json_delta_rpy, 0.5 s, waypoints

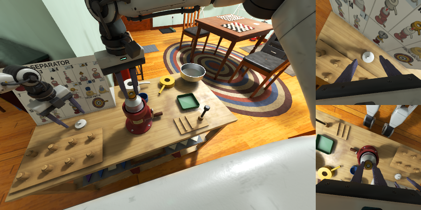R 456 4 223, -1 0 -100, -27 96 1, 31. L 529 321 57, 0 0 -100, 75 -66 0, 85. Base. Head -15 52. Camera 143 -20 521, 60 -16 -78, -26 -96 0

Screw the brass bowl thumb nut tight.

{"right": {"position": {"x": 0.1, "y": 0.3, "z": -0.5}, "rotation": {"roll": 0.0, "pitch": -0.5, "yaw": -58.4}, "grip": 0.17}, "left": {"position": {"x": -0.6, "y": 0.0, "z": -0.6}, "rotation": {"roll": 0.1, "pitch": 0.0, "yaw": -0.3}}, "base": {"forward": -0.4, "left": 0.0, "turn_left": 0.0}}
